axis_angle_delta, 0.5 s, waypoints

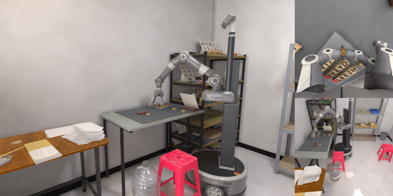R 659 -29 69, 2 1 -100, 97 26 2, 9, tips 0 -18 158, 30 94 177, 0 14 160, -30 95 176. Base. Camera 27 1887 491, 37 -91 -17, -93 -37 -1

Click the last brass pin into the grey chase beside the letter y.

position: -0.2 -0.2 -0.9; rotation: -0.84 -0.03 0.54 0.7; gripper: 0.0; thumb: 0.0 1.5 -0.9; index: 0.0 0.0 0.0; middle: 0.0 -2.4 -1.5; ring: 0.0 0.0 0.0
base: 0.0 0.0 0.0
